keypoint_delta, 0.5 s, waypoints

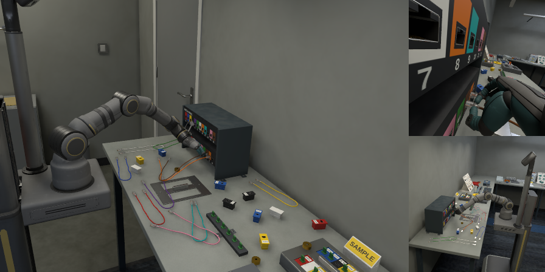R 31 624 1356, 61 79 6, 33 -19 -92, 2, tips 14 28 90, 15 48 92, 5 38 53. Base. Camera 706, 2 36 93, 100 -5 0

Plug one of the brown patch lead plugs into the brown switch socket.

R501508500517485502513487510t504517491i503485490m500500499 B500500500
